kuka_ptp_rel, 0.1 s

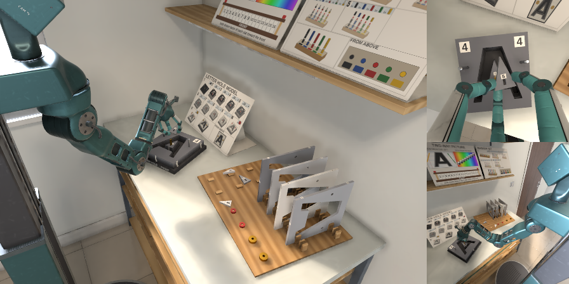R joints -38 30 102 21 -86 140, 484 352 981, 28 10 -95, -15 -98 -15, 25, tips 0 -12 151, 32 18 155, -12 7 155. Torso joints 684. Base. Camera 55 -792 1713, 42 72 -55, 87 -50 1

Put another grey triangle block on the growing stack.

PTP_REL {A1 -0.37, A2 -0.37, A3 0.53, A4 0.33, A5 -0.02, A6 0.02}
GRIP(9.8)
